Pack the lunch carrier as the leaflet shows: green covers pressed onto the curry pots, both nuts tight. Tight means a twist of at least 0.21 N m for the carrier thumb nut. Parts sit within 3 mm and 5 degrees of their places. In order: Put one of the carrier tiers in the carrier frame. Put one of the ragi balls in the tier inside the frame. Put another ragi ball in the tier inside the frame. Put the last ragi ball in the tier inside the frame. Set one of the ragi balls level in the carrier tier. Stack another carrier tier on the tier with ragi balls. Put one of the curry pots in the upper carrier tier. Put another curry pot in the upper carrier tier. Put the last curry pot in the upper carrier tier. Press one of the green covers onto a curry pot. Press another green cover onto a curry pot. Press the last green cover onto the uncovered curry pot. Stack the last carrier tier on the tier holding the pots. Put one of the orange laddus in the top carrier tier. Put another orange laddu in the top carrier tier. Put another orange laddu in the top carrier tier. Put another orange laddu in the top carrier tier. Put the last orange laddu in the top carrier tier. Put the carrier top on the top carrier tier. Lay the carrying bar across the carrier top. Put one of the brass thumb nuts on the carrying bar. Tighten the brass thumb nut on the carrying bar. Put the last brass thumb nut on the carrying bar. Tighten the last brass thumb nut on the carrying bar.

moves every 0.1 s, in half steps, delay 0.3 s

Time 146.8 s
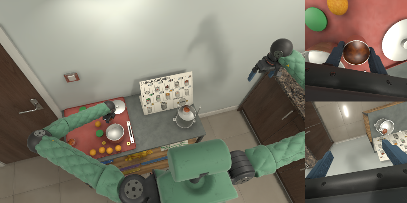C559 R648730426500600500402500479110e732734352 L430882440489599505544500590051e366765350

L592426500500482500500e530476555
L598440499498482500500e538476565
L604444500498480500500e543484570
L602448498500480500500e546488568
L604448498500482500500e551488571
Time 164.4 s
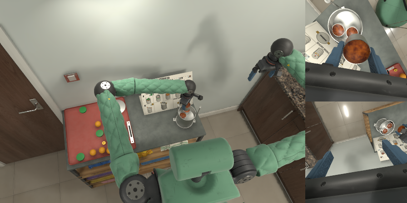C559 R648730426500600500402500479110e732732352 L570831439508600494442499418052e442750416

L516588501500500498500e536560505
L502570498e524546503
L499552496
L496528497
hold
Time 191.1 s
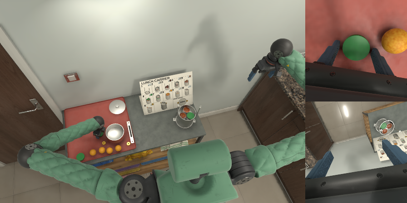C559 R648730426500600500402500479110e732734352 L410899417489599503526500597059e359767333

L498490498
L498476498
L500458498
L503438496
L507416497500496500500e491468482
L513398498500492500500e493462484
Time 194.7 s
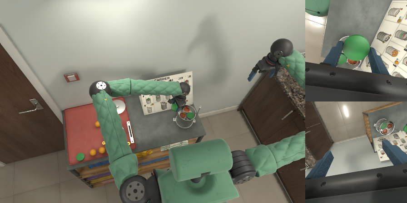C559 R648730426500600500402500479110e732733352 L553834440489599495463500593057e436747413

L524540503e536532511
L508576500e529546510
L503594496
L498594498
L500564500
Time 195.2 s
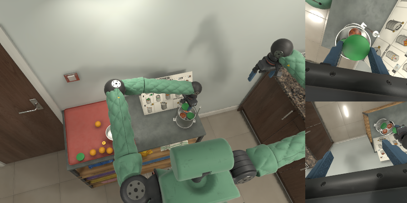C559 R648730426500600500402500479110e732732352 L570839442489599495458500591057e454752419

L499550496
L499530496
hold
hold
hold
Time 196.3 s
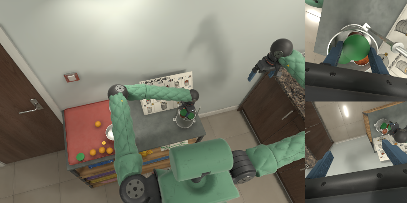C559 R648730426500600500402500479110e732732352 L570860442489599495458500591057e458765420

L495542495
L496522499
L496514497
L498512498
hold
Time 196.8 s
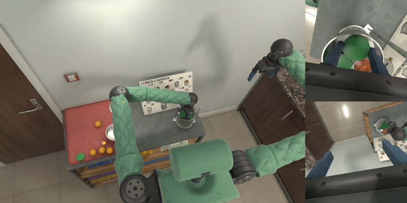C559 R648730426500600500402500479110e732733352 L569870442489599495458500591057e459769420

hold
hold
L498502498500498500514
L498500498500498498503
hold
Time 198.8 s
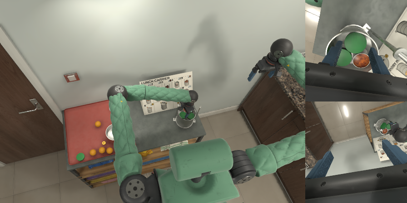C559 R648730426500600500402500479110e732732352 L569860442490599495457500590060e456764420

L476438489
L451470480500496500500
L424488471500490500500e440492482
L403502462500486500500e420500474
L394506459500484498500e407500465
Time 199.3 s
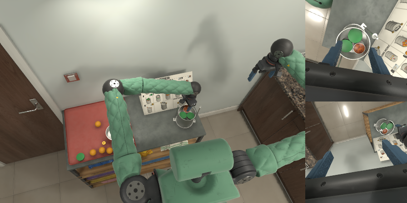C559 R648730426500600500402500479110e732732352 L567835441490599495457500590060e452750419

L392512456500484498500
L391512456500484500500
L394514459500484500500
L392516458500484498500e403512444
L394518459502484498500e408506441
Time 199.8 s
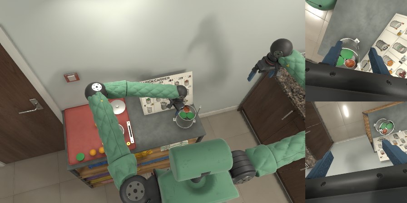C559 R648730426500600500402500479110e732733352 L544835432492600495447500585060e428748410

L390520456502484500500e407510435
L390522456500484500500e414512432
L390522458500484500500
L396518461500484498500
L394524457500484498500
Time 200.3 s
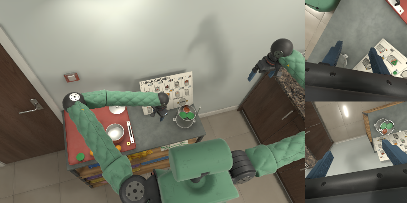C559 R648730426500600500402500479110e732733352 L519839423494600495437500577060e402749394

L392524456500484500500e420516409
L392524458502484500500e430508409
L392524458502484500500e428506400
L394522459502484498500e435512395
L392524458500484500500e438512392
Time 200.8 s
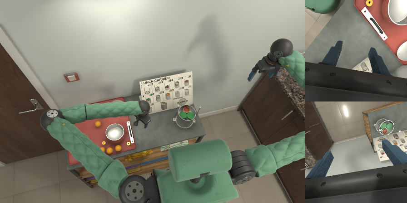C559 R648730426500600500402500479110e732733352 L489846412496600495425500567060e379753371

L392522460500484500500e446514391
L394522459502484500500e453512389
L394524459502484498500e457508386
L394522459502484498500
L392524458502484500500
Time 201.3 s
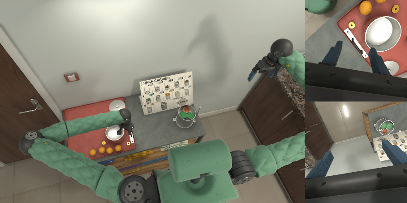C559 R648730426500600500402500479110e732734352 L461853401497600495416500555060e361755341

L394524459502484500500
L394524459500484500500
L394524459500484500500
L394524461502484500500
L392522460502482500500
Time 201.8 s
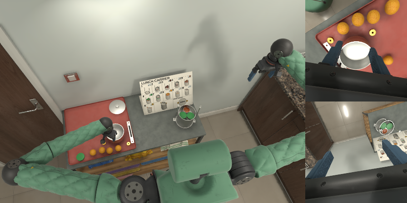C559 R648730426500600500402500479110e732734352 L434859391499600497409500542060e352758309

L394522459502484500500
L394522459502484500500
L394524459502484500500
L400534462502484500500
L411544466502484500500
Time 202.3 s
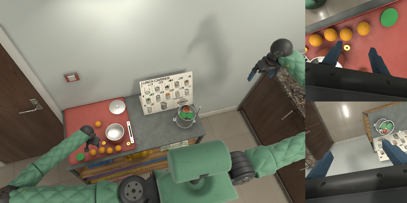C559 R648730426500600500402500479110e732733352 L409865382500600498405500530060e351760281

L434552475502486500500
L462556484502490500500
L483550493502492500500
L495536497
L500516498
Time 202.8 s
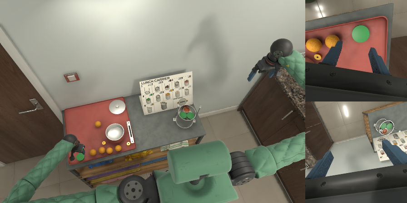C559 R648730426500600500402500479110e732733352 L383876372500600499401500515060e352761266

L503504496500498502500
hold
L500496498
hold
hold
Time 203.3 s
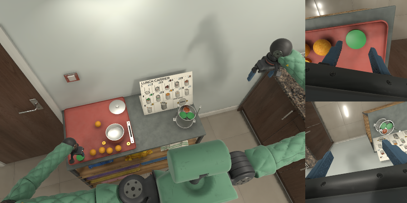C559 R648730426500600500402500479110e732733352 L380885371500600500401500511060e352762268

L502496500
hold
hold
hold
L500520498500500500512
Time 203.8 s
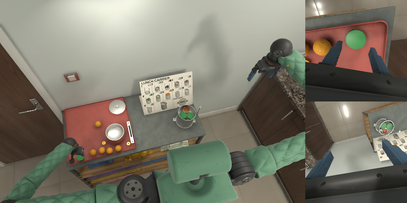C559 R648730426500600500402500479110e732733352 L380885371500600500401500511060e352762269

L500544498
L500558498
L500554498
L500542498
L503528496
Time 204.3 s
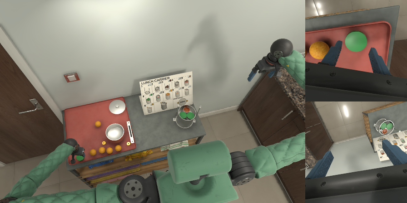C559 R648730426500600500402500479110e732733352 L380891371500600500401500511071e351762272

hold
L500502498
hold
hold
L502498498502500500477
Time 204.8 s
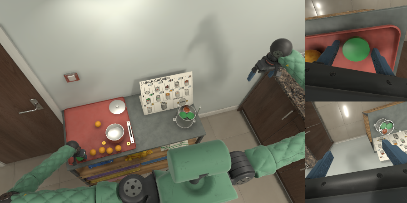C559 R648730426500600500402500479110e732733352 L380899371500600499401500510072e351765277

hold
hold
L500496498
L500494498
L500482498
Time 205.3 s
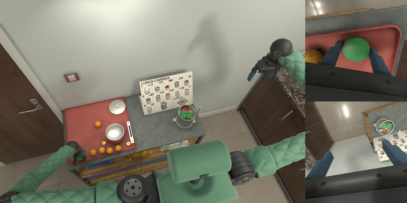C559 R648730426500600500402500479110e732733352 L380899371500600500401500511057e351765277

L500468498
L502446498
L508430500
L521408506
L536402513
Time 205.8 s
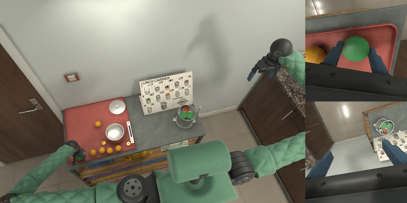C559 R648730426500600500402500479110e732733352 L380896371500600501401500510057e351764275

L557406523
L575418531
L593438537
L599458538e491502576
L604466541e494502593
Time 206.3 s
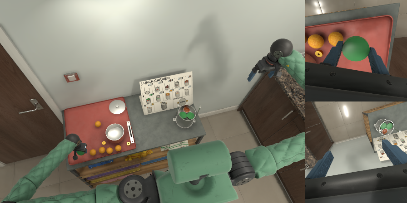C559 R648730425500600500402500479110e732733352 L389873375499600501401499510057e352761268

L606468543e495500599
L608472540e499500608
L608472540
L606470541
L606470541
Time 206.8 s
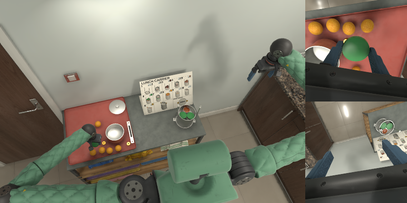C559 R648730426500600500402500479110e732733352 L415863386499600500401499510057e350761285

L604472541500498498500e521500622
L604472541e526494625
L602470541
L604472539
L604472539
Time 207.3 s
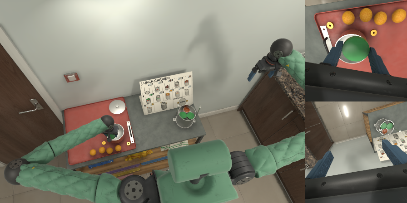C559 R648730426500600500402500479110e732733352 L442856397500600500400500509057e353761313

L602472539e551498622
L604470541e559494624
L604470541e566492621
L604470541
L602472541
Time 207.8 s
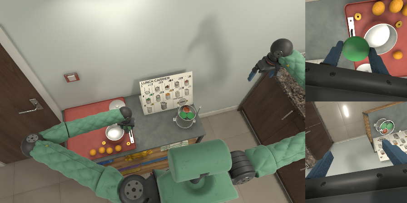C559 R648730426500600500402500479110e732734352 L469849408500600500400499510057e363761344

L602472541e581500606
L602474539e582496600
L604474541e587494597
L604476541e590496591
L604476541e595500586
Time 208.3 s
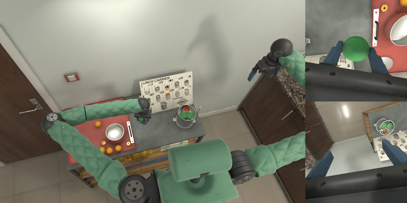C559 R648730426500600500402500479110e732733352 L497842420500600500400500509057e380759372

L604478539500498500500e594504580
L604480541e599500577
L604482541
L604484541
L604482541
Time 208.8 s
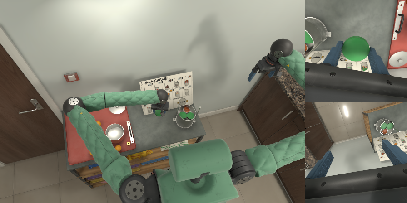C559 R648730426500600500402500479110e732733352 L521837430499600500400499509057e403758395

L606488541e608506554
L606492539e612504551
L606494541e609508544
L602502539e609520538
L587510536e596522529
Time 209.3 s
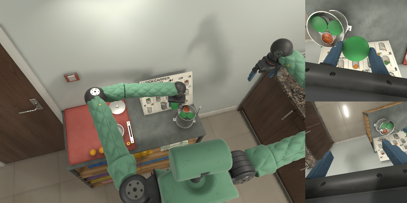C559 R648730426500600500402500479110e732733352 L552834442499600499400499509057e428758410

L570530528e587526523
L546566517e566546515
L528584512e551556508
L510590502e534560503
L502578498
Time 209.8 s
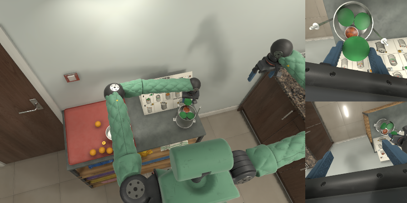C559 R649730426500600500402500479110e732733352 L575838452499600500400499509057e453761419

L498558498
L498536498
L498518498
L496506497
hold
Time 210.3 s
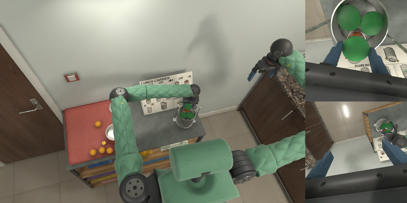C559 R648730426500600500402500479110e732732352 L578857453499600500400500509057e459772419

hold
L498496498
hold
L499496496
L497496495
hold
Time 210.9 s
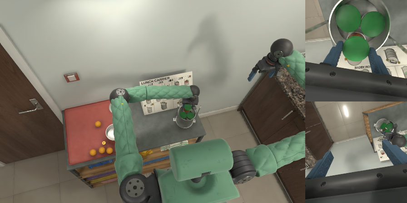C559 R648730426500600500402500479110e732732352 L577860453500600500400500509057e459774419

hold
hold
L499510496
L499524496
L498540498e520526500
L498544502
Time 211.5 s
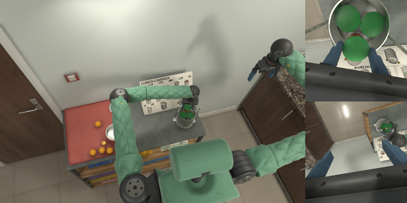C559 R648730426500600500402500479110e732733352 L577860453500600500400500509057e459774419

L500538502
L498524500
L498514498
L498512498
L498506498
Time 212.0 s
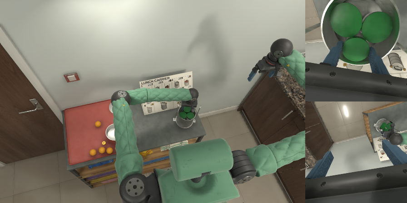C559 R648730426500600500402500479110e732733352 L577870453499600500400499509057e460779419

hold
hold
L498500498500500500514
L498498498500500500503
hold
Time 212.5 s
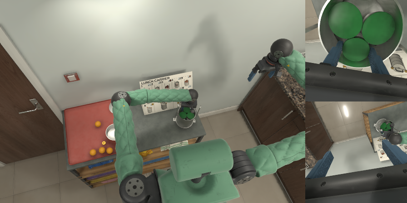C559 R648730426500600500402500479110e732732352 L577872453500600500400500509057e461780418

L499494496
hold
hold
hold
hold
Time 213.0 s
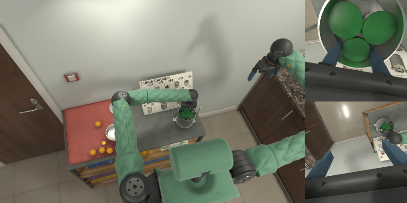C559 R648730426500600500402500479110e732732352 L577872454500600500400500509060e460781418

hold
L498488498
L498476498
L498456498
L498438498e503472505
L496412497e499456506
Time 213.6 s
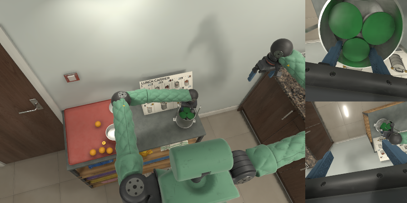C559 R648730426500600500402500479110e732732352 L577871453500600500400500509060e460780419

L495392495e495448505
L487384491e491442504
L480386488e482444500
L466410485500502500500e474454497
L455432481498508500500
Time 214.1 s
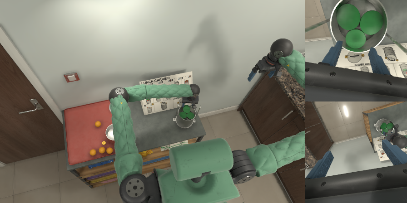C559 R648730426500600500402500479110e732732352 L577854453500600500400500509060e457770419

L436464473498516500500
L421486466500524500500
L404504459500528500500e418502471
L399510455500530500500e417500467
L391514454500532500500e408502459
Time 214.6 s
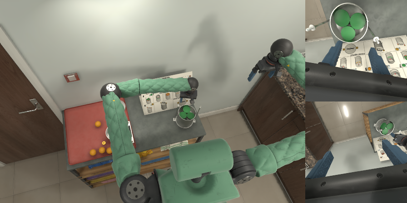C559 R648730426500600500402500479110e732732352 L568834449500600500401500514060e446758417

L393518454500534502500e409510455
L393520454500534502500e410508451
L395522453498534502500e412508448
L393524454498534500500e412510442
L394518457500532500500e416504439
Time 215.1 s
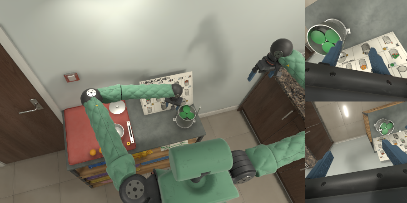C559 R648730426500600500402500479110e732733352 L542837439500600501409500541060e421758407

L393524454500532502500e417508435
L393522454500532502500e420504431
L395524453500532500500e427502428
L393524454500534500500
L394522457500534500500
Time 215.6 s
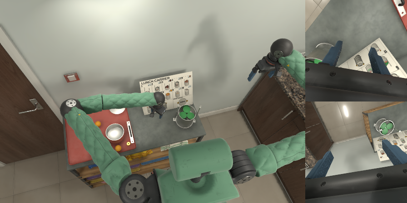C559 R648730426500600500402500479110e732733352 L515843428500600500425500566060e397759390

L393526454500532502500
L393526454500532502500e434498411
L393526454500534500500
L397524455500534500500
L393524454500532502500
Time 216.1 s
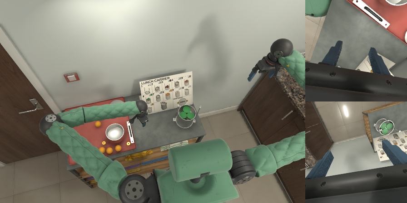C559 R648730426500600500402500479110e732733352 L488850417500600500447500585060e376759367

L395524455500532502500e454496403
L395528455500532500500e459496400
L400534458500532500500
L408546461500532500500
L434554473500528500500
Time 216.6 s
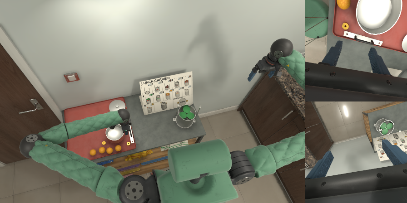C559 R648730426500600500402500479110e732734352 L461857405500600500475500597060e361759340

L459560482500522502500
L481550492500516502500
L493538496500512500500
L498518498
hold
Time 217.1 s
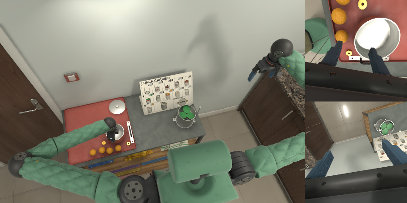C559 R648730425500600500402500479110e732733352 L441869397500600500500500600060e355762321

hold
hold
hold
L500500500
Le505496517
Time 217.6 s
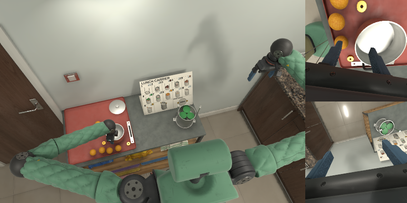C559 R648730426500600500402500479110e732734352 L440874397500600500505500600060e355764322

L500500498
hold
hold
hold
L498522498500500500460
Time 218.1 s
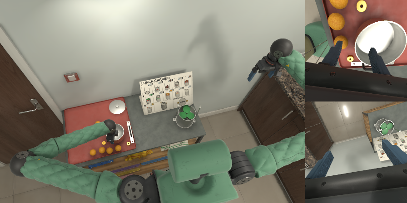C559 R648730426500600500402500479110e732734352 L440875397500600500505500600060e355763323

L498546498
L498558498
L498554498
L498542498
L499526496
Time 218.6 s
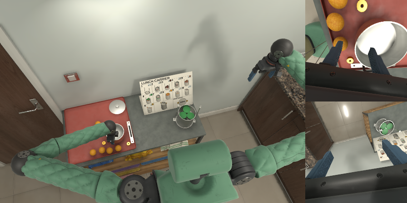C559 R648730426500600500402500479110e732734352 L441879397500600500505500600047e356765324

L499512496
hold
hold
hold
L498498500502500500480
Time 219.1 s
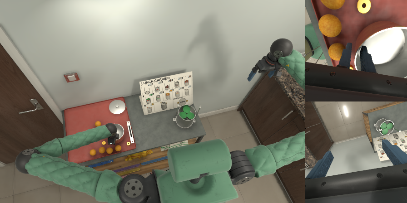C559 R648730426500600500402500479110e732734352 L440889397500600500505500600020e357770327

hold
hold
hold
L501496496
L501484496e502492509
